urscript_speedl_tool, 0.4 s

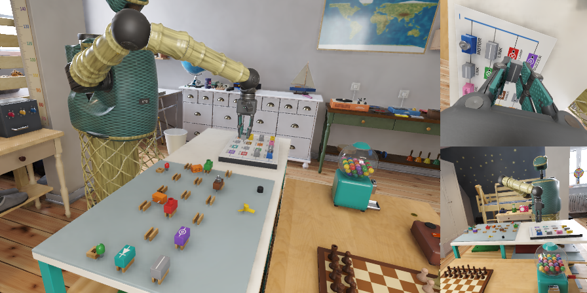R 123 325 1082, 0 100 -1, -97 0 25, 22. Base. Camera 441, 2 34 94, 100 -5 0

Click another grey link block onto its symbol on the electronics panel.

speedl(in_tool([-0.143, -0.010, 0.057, 0.01, 0.00, -0.04]), a=5)
rq_move(255)
set_base([0.000, 0.000, 0.000])
